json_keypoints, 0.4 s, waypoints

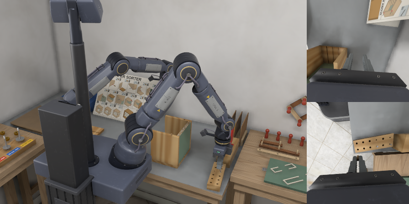R 231 -518 135, -1 0 -100, 100 1 -1, 6. L 555 -106 210, 0 2 -100, 100 1 0, 30. Base. Camera -960 -765 1019, 81 39 -43, 43 -90 0
{"right": {"points": [231.8, -518.1, 255.0, 217.9, -517.7, 135.1, 244.1, -517.5, 134.9]}, "left": {"points": [555.5, -107.7, 329.8, 579.8, -105.7, 209.7, 530.1, -106.1, 209.9]}, "base": [0.0, 0.0, 0.000]}

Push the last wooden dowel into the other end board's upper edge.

{"right": {"points": [231.4, -517.5, 254.5, 221.1, -517.7, 134.6, 241.3, -517.5, 134.5]}, "left": {"points": [555.2, -108.1, 329.7, 579.8, -105.8, 209.7, 530.1, -106.4, 209.8]}, "base": [-0.4, 0.0, 0.003]}
